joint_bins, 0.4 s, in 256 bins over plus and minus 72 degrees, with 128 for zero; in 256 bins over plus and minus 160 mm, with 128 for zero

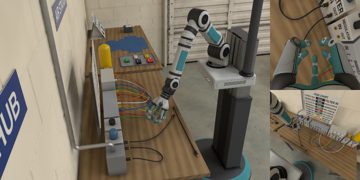R joints -32 36 119 19 -12 88, 572 302 133, 54 26 -80, 28 -95 -11, 45, tips 0 -30 147, 28 -9 147, 17 25 147, -18 25 146, -29 -9 146. Torso joints 774. Base. Camera 805 1659 1118, -9 -87 -49, -99 13 -5

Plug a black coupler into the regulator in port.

133 120 136 114 145 82 72 128 128 128 128 128 128 128 128 128 128 128 128 128 128 128 128 128 128 128
